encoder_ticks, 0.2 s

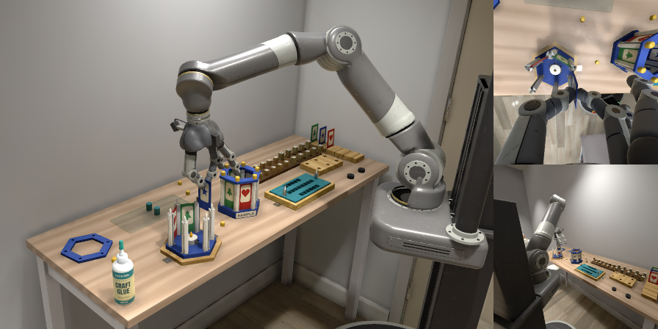R joints 9 38 48 80 -61 98 126, 613 199 195, -6 -11 -99, -41 -90 12, 0, tips 0 -11 175, 30 95 176, 0 9 178, -30 95 176. Torso joints 646. Base. Camera 173 1352 788, 25 -88 -40, -96 -29 4
2148,2484,2598,2953,1352,3159,3484,0,0,-11,175,30,95,176,0,9,178,-30,95,176,646,0,0,2048

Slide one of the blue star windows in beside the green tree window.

2158,2507,2609,2981,1346,3115,3522,0,0,-5,173,30,96,176,0,-1,173,-30,95,176,646,0,0,2048
